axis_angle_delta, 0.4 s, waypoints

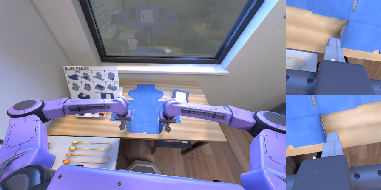R 400 -115 71, 0 -1 -100, 5 -100 1, 0. L 389 149 75, 0 0 -100, 5 -100 0, 0. Base. Head 5 50. Camera 125 7 684, 64 6 -76, 9 -100 0

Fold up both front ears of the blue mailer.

right position: -0.1 4.0 -1.9; rotation: 1.00 0.06 0.07 0.4
left position: 0.2 -4.2 -2.2; rotation: -0.88 0.10 -0.47 0.3
base: 0.0 0.0 0.0
head: 0.0 0.1
